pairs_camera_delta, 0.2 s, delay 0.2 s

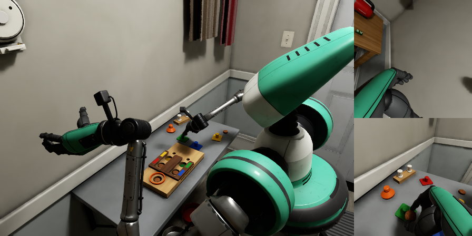R 46 78 1259, -49 61 62, 42 -46 78, 12, tips 15 28 125, 15 65 126, 7 45 63, -10 43 56, -22 42 51. L -299 15 612, -66 -34 68, 69 -62 37, 96, tips 15 12 123, 21 -106 124, 4 -106 125, -13 -107 122, -28 -104 102. Base. Camera 771, -1 -87 -50

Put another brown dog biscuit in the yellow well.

R: position x=-44 y=+44 z=-74 rotation rx=+0.1 ry=-0.1 rz=-0.1 grip=-12 thumb thumb_x=+1 thumb_y=+12 thumb_z=-3 index index_x=+2 index_y=-12 index_z=-3 middle middle_x=+0 middle_y=+0 middle_z=+0 ring ring_x=+0 ring_y=-1 ring_z=+0 little little_x=+0 little_y=+0 little_z=+0 | L: position x=+0 y=+1 z=+0 | base forward=+0 left=+0 turn_left=+0.0
